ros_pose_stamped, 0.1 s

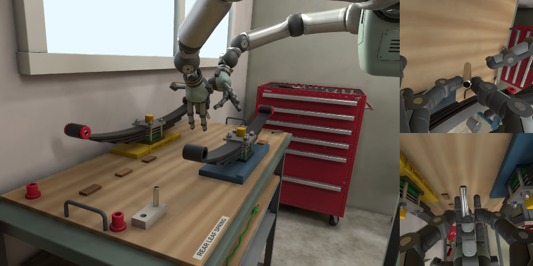R 588 -34 165, 0 70 -71, -100 0 0, 24, tips 0 -22 145, 23 102 129, 0 20 147, -23 102 129. L 588 18 157, 1 -70 -72, 0 -72 70, 6, tips 0 13 145, 23 -79 145, 0 -11 146, -23 -78 145. Base. Camera 183 967 343, 39 -88 -26, -91 -42 5
right_pose: {position: {x: 0.5878, y: -0.0343, z: 0.1649}, orientation: {x: -0.654, y: 0.655, z: 0.269, w: 0.267}}
right_gripper: {position: 0.0240}
right_thumb: {thumb_x: 0.0000, thumb_y: -0.0217, thumb_z: 0.1450}
right_index: {index_x: 0.0230, index_y: 0.1025, index_z: 0.1293}
right_middle: {middle_x: 0.0000, middle_y: 0.0199, middle_z: 0.1467}
right_ring: {ring_x: -0.0230, ring_y: 0.1024, ring_z: 0.1292}
left_pose: {position: {x: 0.5879, y: 0.0182, z: 0.1568}, orientation: {x: 0.926, y: 0.004, z: 0.005, w: 0.377}}
left_gripper: {position: 0.0059}
left_thumb: {thumb_x: 0.0000, thumb_y: 0.0129, thumb_z: 0.1445}
left_index: {index_x: 0.0230, index_y: -0.0788, index_z: 0.1450}
left_middle: {middle_x: 0.0000, middle_y: -0.0107, middle_z: 0.1465}
left_ring: {ring_x: -0.0230, ring_y: -0.0776, ring_z: 0.1454}
base: {forward: 0.0000, left: 0.0000, turn_left: 0.000}

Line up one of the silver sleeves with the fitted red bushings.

right_pose: {position: {x: 0.5879, y: -0.0310, z: 0.1629}, orientation: {x: -0.654, y: 0.655, z: 0.268, w: 0.265}}
right_gripper: {position: 0.0243}
right_thumb: {thumb_x: 0.0000, thumb_y: -0.0212, thumb_z: 0.1454}
right_index: {index_x: 0.0230, index_y: 0.1024, index_z: 0.1294}
right_middle: {middle_x: 0.0000, middle_y: 0.0203, middle_z: 0.1468}
right_ring: {ring_x: -0.0230, ring_y: 0.1031, ring_z: 0.1284}
left_pose: {position: {x: 0.5880, y: 0.0183, z: 0.1569}, orientation: {x: 0.926, y: 0.004, z: 0.005, w: 0.377}}
left_gripper: {position: 0.0000}
left_thumb: {thumb_x: 0.0000, thumb_y: 0.0032, thumb_z: 0.1404}
left_index: {index_x: 0.0230, index_y: -0.0788, index_z: 0.1451}
left_middle: {middle_x: 0.0000, middle_y: 0.0044, middle_z: 0.1403}
left_ring: {ring_x: -0.0230, ring_y: -0.0772, ring_z: 0.1456}
base: {forward: 0.0001, left: 0.0001, turn_left: 0.000}
